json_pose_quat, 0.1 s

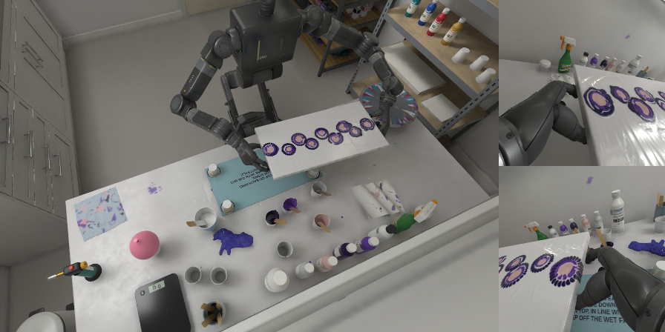R 527 -223 175, 19 80 -57, 98 -22 1, 90, tips 15 -4 125, 24 101 125, 7 101 126, -10 40 66, -22 39 60. L 580 251 175, 1 -82 -57, -100 0 -1, 90, tips 16 3 125, 24 -102 125, 6 -101 126, -10 -40 66, -22 -39 60. Base. Camera 982 -500 1097, -43 18 -89, 40 92 0
{"right": {"position": [0.527, -0.223, 0.175], "rotation": [0.285, -0.692, -0.555, -0.364], "gripper": 0.090, "thumb": [0.015, -0.004, 0.125], "index": [0.024, 0.101, 0.125], "middle": [0.007, 0.101, 0.126], "ring": [-0.010, 0.040, 0.066], "little": [-0.022, 0.039, 0.060]}, "left": {"position": [0.580, 0.251, 0.175], "rotation": [0.323, 0.625, -0.629, 0.330], "gripper": 0.090, "thumb": [0.016, 0.003, 0.125], "index": [0.024, -0.102, 0.125], "middle": [0.006, -0.101, 0.126], "ring": [-0.010, -0.040, 0.066], "little": [-0.022, -0.039, 0.060]}, "base": [0.000, 0.000, 0.000]}

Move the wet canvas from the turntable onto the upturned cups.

{"right": {"position": [0.526, -0.233, 0.172], "rotation": [0.286, -0.691, -0.556, -0.363], "thumb": [0.017, -0.004, 0.125], "index": [0.024, 0.101, 0.126], "ring": [-0.010, 0.041, 0.065], "little": [-0.021, 0.039, 0.059]}, "left": {"position": [0.577, 0.241, 0.173], "rotation": [0.322, 0.627, -0.628, 0.330], "thumb": [0.017, 0.003, 0.125], "index": [0.024, -0.101, 0.126], "ring": [-0.010, -0.040, 0.065]}}
